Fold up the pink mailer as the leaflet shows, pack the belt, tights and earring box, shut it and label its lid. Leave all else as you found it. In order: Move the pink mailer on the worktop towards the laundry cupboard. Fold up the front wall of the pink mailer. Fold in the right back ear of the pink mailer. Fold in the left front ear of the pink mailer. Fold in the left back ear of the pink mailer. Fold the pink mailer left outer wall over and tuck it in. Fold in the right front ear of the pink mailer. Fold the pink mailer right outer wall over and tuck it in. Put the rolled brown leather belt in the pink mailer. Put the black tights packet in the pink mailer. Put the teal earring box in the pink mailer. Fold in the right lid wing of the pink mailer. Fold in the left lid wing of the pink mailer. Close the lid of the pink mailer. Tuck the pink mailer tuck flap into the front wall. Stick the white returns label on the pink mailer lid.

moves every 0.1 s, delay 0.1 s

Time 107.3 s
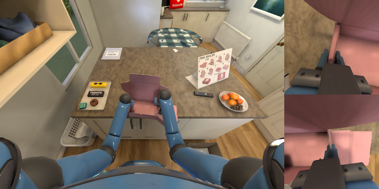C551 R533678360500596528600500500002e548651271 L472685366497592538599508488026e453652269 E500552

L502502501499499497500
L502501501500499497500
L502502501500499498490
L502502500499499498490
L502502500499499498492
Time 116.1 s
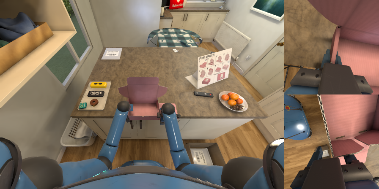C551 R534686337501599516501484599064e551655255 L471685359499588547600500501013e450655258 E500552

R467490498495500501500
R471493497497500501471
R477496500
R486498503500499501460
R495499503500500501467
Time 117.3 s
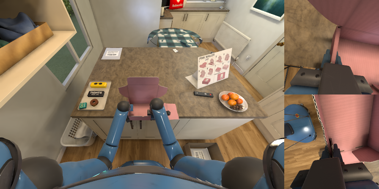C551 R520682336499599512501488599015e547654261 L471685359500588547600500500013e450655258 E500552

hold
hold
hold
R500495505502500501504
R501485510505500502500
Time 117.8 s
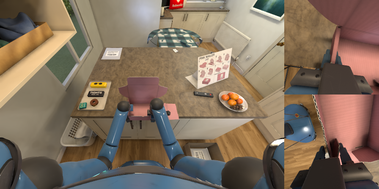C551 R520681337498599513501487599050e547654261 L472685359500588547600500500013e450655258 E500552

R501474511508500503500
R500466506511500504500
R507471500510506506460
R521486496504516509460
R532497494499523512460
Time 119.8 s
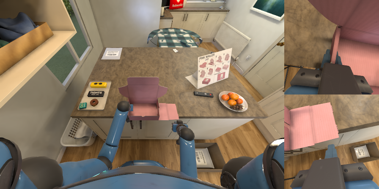C551 R565691329508579561600495494000e549651215 L472685359500588547600500500013e450655258 E500552

hold
hold
R500509512506499501500
R500516523512497503500
R501518526514495503500
R501515524513494504500
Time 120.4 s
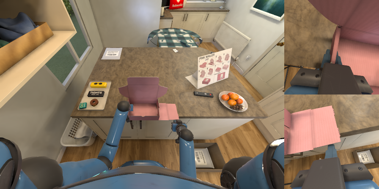C551 R565695335504572570600498497000e548652216 L472685359500588547600500500013e450655259 E500552

R498502515508491508500
R495487507502487512500
R494479504500484513500
R493479503499483514500
R492478503498483514500
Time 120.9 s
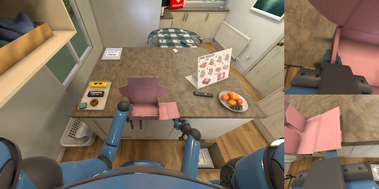C551 R563690340471562573596519522000e545654226 L472685359500588547600500501013e450655259 E500552

R491477503497484514510
R489478503495484514506
R487478503492485514515
R489480504487488513500
R491483507483491510521
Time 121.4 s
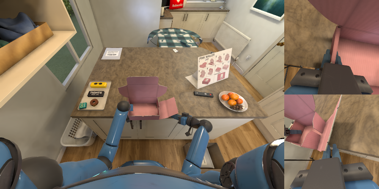C551 R557678341438558553579546542002e552656242 L471685359500588547600500501013e450655258 E500552

R494488520482495506500
R496492533482497503538
R497494540484499502500
R497494539487500501513
R496495525491500499500
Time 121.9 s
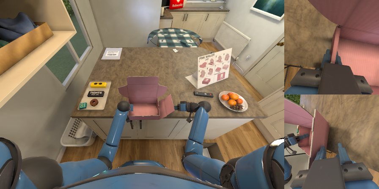C551 R555673355431565533573561531046e562654262 L471685359499588547600500501013e449655258 E500552

R493493510495500499513
R485487503496501498500
R475480503495502497506 L500512500
R470480504495502497500
R468484504496502496492
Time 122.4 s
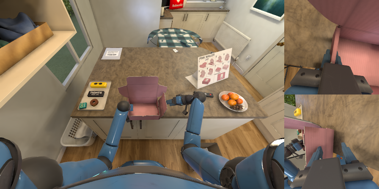C551 R546666359435571526576561522064e563651272 L471685359500588547600500501013e450655259 E500552

R467492505496502493500
R468500507496503489496
R475507506497505485500
R483513503498506483500
R488516501499506482500
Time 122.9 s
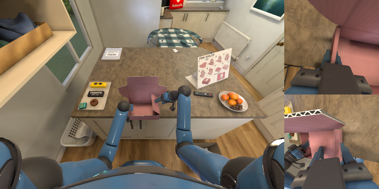C551 R530665361456586525590543512057e554651275 L471685359499588547600501502013e450655259 E500552

R490517500500505482493
R493518500501504486500
R496519501503503491482
R500520501505502494500
R503520501507501495483
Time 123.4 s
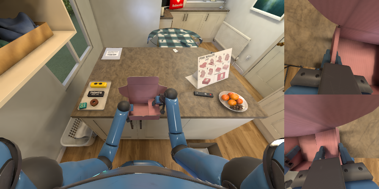C551 R528673360478592532598521507042e550652270 L472685359499588547600500501013e450655259 E500552

R504521501509501496500
R503523500508501496500
R502517501505501497500
hold
hold
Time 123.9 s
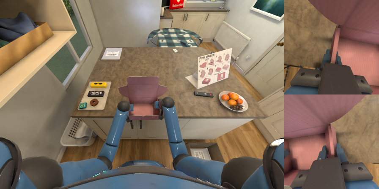C551 R529680360485589544599514507031e551655261 L472685359499588547600500501013e450655259 E500552

hold
R504507504501503496500
R506512505503505492500
R506512503500504490500
R507511500495502489500
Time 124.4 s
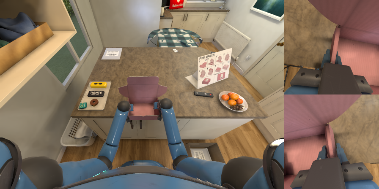C551 R530682361494589546600505502033e550655260 L472685360499588547600500501013e450655259 E500552

R507512499493500487500
R507514498492500487466
R508513498494501491500
R508512499
R508512499497500496500
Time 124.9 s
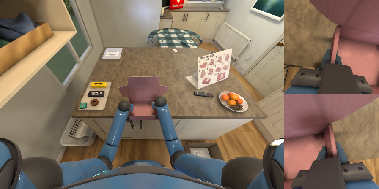C551 R531683361504592540600494502030e548654264 L472685359500588547600500501013e450655259 E500552

hold
R507512499497500495500
R506512499497500497500
R506512499497500498500
R505512499497500498500
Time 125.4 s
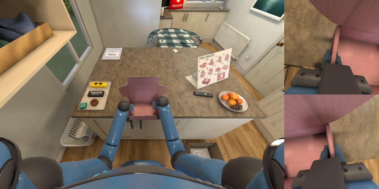C551 R531683361500592540600499502018e549654264 L472685360499588547600500501013e450655259 E500552

R504512499497500498500
R503512499498500498500
R503512499498500499500
R502512499498500500500
hold
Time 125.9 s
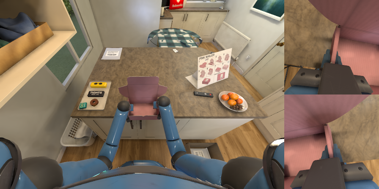C551 R531683361498592539600501502015e549654264 L472685360499588547600500501013e450655259 E500552

hold
R502506501
R502502502500500499500
R502499503
R502498503502500499500
hold
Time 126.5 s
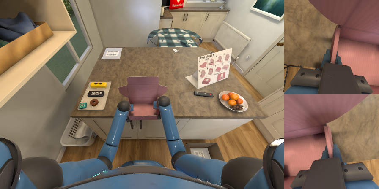C551 R532683360499592539600501502014e549654263 L472685359499588547600500501013e450655258 E500552

hold
R501499503
hold
R501500503502499500506
R501507503505499500500
R501514504509500500500
R501518502
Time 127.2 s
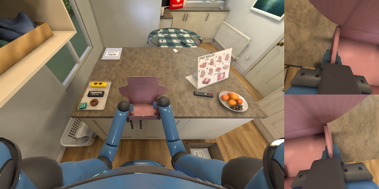C551 R532683361499590543600500502014e549654261 L472685359499588547600500501013e450655259 E500552

R501522501502500500506
R501520501
R501520501500499500500
R501520502
hold
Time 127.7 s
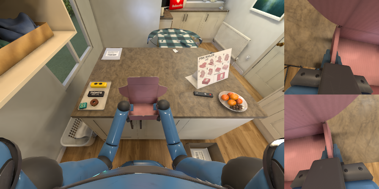C551 R532686361499589546600500501014e550655260 L472686360499588547600500501013e450655260 E500552

hold
R502518502502499499510
R504518502502499495506
R507517503502499492500
R507517503502500493500
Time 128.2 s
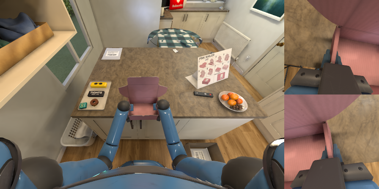C551 R532686361502589546600497502014e550655260 L472685360499588547600500501013e450655260 E500552

hold
hold
hold
hold
R499507503503500504500 L500507500
R497500503502500508479 L500503500
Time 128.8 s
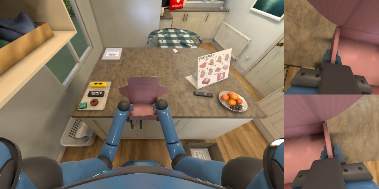C551 R533686361506589545600493502020e549655261 L472685360499588547600500501013e450655259 E500552

R497498503503500506500 L500502500
hold
hold
hold
hold
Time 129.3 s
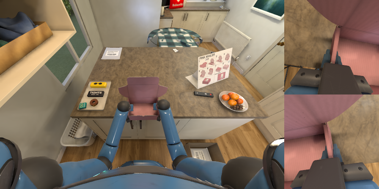C551 R532685360500589546600500502013e550655258 L472685359499588547600500501013e450655257 E500552

hold
hold
R500499500 L500499500
R500493500e501492498 L500493500e500492499
R500486500e501484498 L500487500e500484499
R500485500e500483499 L499486499e500483499
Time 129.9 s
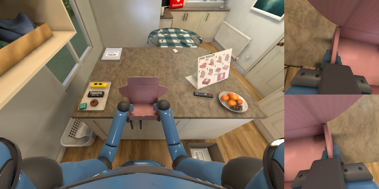C552 R532685360500588547600500502013e550655258 L472685358500588547600500501013e449655257 E500552

R500491499e500491499 L499491499e500490500
hold
hold
hold
L500500500
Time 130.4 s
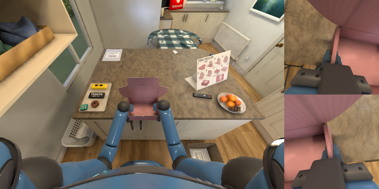C552 R532685360499589547600500502013e550655258 L472686358500588547600500501013e449655257 E500552

hold
R500499500 B502501500
B508502500
B515504500
B522506501
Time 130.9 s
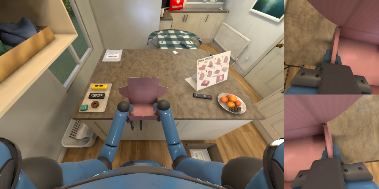C551 R532685361499588547600500502013e549655260 L472685359500588547600500501013e449655259 E500552

B528508501
B532508501
B533509501
B532509501
B530508500
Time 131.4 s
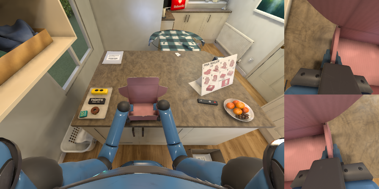C552 R532685360499589546600500502013e550655257 L472686358500588547600500501013e450655256 E500552

B526507500
B520505501
B513503501
B506502500
hold
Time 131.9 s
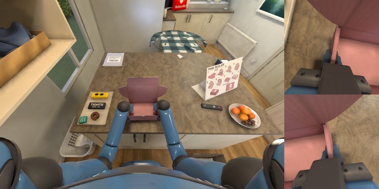C552 R532686360500589546600500502013e550655257 L472686358500588547600500501013e450655256 E500552

hold
hold
R500500500501499500500
hold
hold
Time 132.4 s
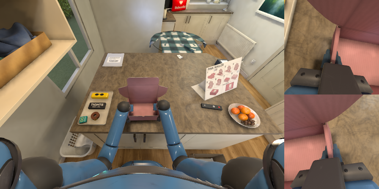C551 R532685360499588547600500502013e550655258 L472686358500588547600500501013e449655257 E500552

hold
hold
R498501487501500500500 L498501489
R495504476501501500500 L495504479499502500500
R494506472 L494506475
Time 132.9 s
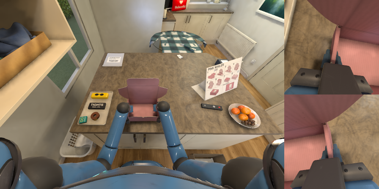C552 R531686356500588547600500501013e550655255 L471686355500588547600500500013e449655255 E500552

R495506475501500500500 L495506476499501500500
R497510484 L497510485
R499513495500500500521 L499513496500501500521
R500509501 L500509501
L500503501
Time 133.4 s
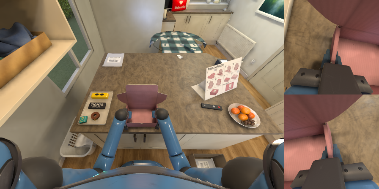C551 R529691348500589547600500499013e552656247 L469691348501588547600500499020e446656246 E500552

R500502501 L500502500500500500500
hold
hold
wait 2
R500479500 L500479501
R500458500 L499457501
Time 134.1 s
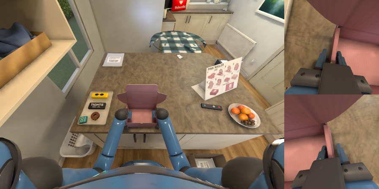C551 R529690348500589546600500500034e552656247 L469690347501589546600500499034e446656246 E500552

R500456501 L497449500
R501465500499501501536 L491455499500499500540
R507471499495505505500 L476471499498492499540
R513474500490509511500 L461489498495485498540
R520481500486513515500 L454500498494481498540
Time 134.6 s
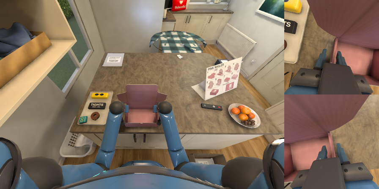C551 R531670348497590543600506495044e550655257 L462669347498589545600499507034e447656253 E500552

R525487499484515518500 L452505499494480498540
R529491499488517521500 L452507498494480498540
R530492498494518523500 L453507498494480498528
R530493497495519525500 L452506497494480498500
R529493498494519526500 L452506496494480498500
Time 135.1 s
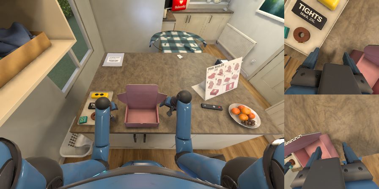C552 R544664347474592528587535465070e555654264 L438672346489594533592497539086e445655256 E500552

R529493501492520527500 L452506497494480499500
R526492506490519528500 L452507499494481499500
R518492515486517528500 L452507499496486499500
R508493524482515528500 L455506498498492499500
R499494528478512526500 L473504499499496500500
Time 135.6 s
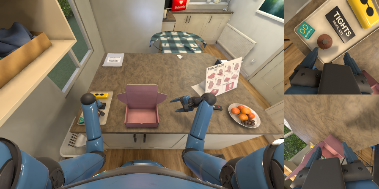C552 R558660350440575529542560432070e564652268 L412675345484597519573499568086e440653265 E500552

R493495528475509524500 L491501500
R491495527474507521500
R491495527473505519500
R491496528473503517500
R490496529475502516500
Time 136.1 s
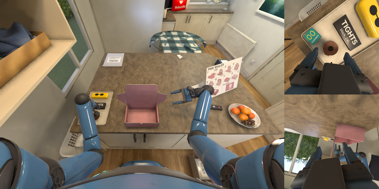C552 R555657367413549508505525403070e574639292 L405676345483597517571500571086e438653266 E500552

R490496528481502512500
R491496525488503508500
R494497515494503504500
R498499505
hold
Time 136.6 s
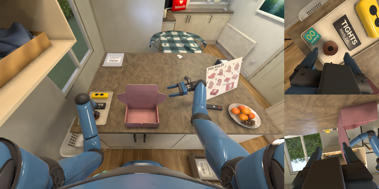C552 R551655379406534500500499400070e577628304 L405676345483597517571500571086e438653266 E500552

hold
hold
hold
R500499499 L499499499
L499499498
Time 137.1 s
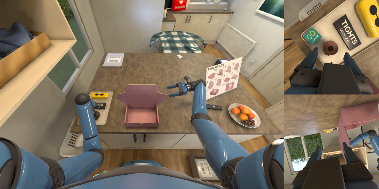C552 R551655379406535501499500400070e577628304 L405676345483597517571500571086e438653266 E500552

L500499498
hold
hold
hold
L498518502
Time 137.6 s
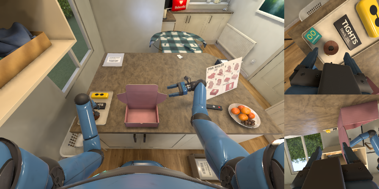C552 R551655379406535501499500400070e577628304 L405676345483597517571500571086e438653266 E500552

L496534504
L496535502
L498527501
L500518500
L500510500
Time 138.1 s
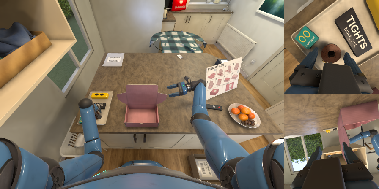C552 R551655379406535501499500400070e577628304 L403691346483597517571500571086e439654263 E500552

L500505500
hold
hold
L500499499500500500472
hold
hold
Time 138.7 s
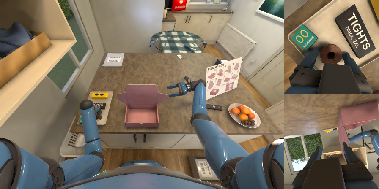C552 R551655379406535501499500400070e577628304 L403693346483597517571500571086e439654262 E500552

hold
hold
hold
L500498500
L500490500
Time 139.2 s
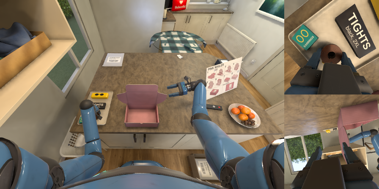C552 R551655379406535501499500400070e577628304 L403693346483597517571500571066e439654262 E500552

L500479500500500500490
L500467500
L500462500
L500474500
hold
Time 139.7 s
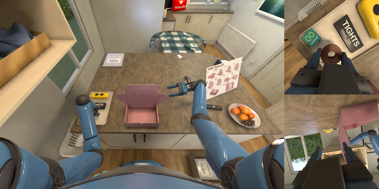C552 R551655379406535501499500400070e577628304 L403678346483597517571500571066e437653266 E500552

hold
hold
hold
hold
L511485500500507500500
L523472501500514500500
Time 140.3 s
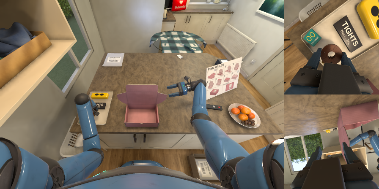C552 R551655379406535501499500400070e577628304 L405676346484597518574500568066e438653267 E500552

L535478503501516500500
L545491504501516500500
L550496504501516500500
L550497505501516500500
L549498505501516500500
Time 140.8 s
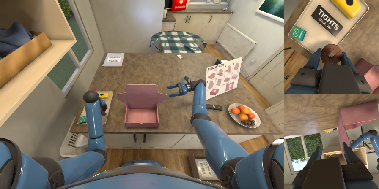C552 R551655379406535501499500400070e577628304 L426669348488597523589500545066e442653266 E500552

L549498504501516500500
L549497504501516499500
L550497505500516499500
L550497505500516500500
L549498504500515500500
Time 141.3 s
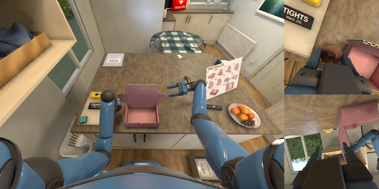C552 R551655379406535501499500400070e577628304 L453668350496596526599500516066e447653266 E500552

L549498504500512499500
L549498505499509499500
L549500505498505500500
L546505504498501500500
L533521502
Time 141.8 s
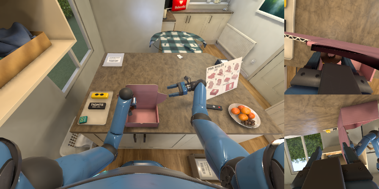C552 R551655379406535501499500400070e577628304 L483668353500597524600501500066e457650273 E500552

L517537501
L505543500
R499499499 L499541500
L498534500
L499525499
